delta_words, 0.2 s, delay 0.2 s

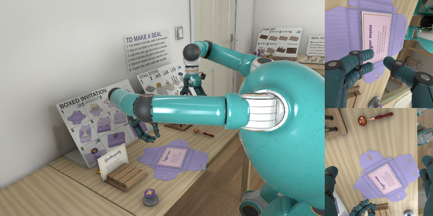R 108 417 1055, -1 100 -1, 69 0 -73, 126, tips 0 -75 146, 12 74 147, -12 74 147. L -70 508 947, 62 75 -21, 72 -66 -22, 14, tips 0 16 145, 12 -15 146, -12 -15 146. Base. Camera 607, -3 37 93, 100 7 0

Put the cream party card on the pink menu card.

R right 0t500500500i500500500m500500500 L left 21 up 31 near 33 tipaway 5 cw 5 tipleft 9 open 1t500499500i500500500m500501500 B500500500
